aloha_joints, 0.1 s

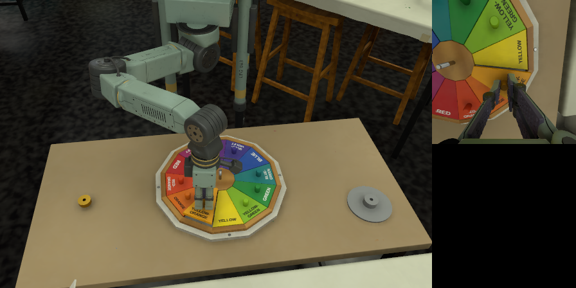R joints 37 103 -80 96 -79 97 -37, 743 102 59, 6 -2 -100, 99 12 6, 13. Torso joints 589. Base. Camera 1287 205 830, -69 -9 -72, -14 99 0
[0.654, 1.802, -1.402, 1.675, -1.386, 1.701, -0.640, 0.11, 0.589, 0.000, 0.000, 0.000]

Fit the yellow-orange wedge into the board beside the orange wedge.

[0.661, 1.799, -1.406, 1.698, -1.401, 1.685, -0.626, 0.06, 0.589, 0.000, 0.000, 0.000]
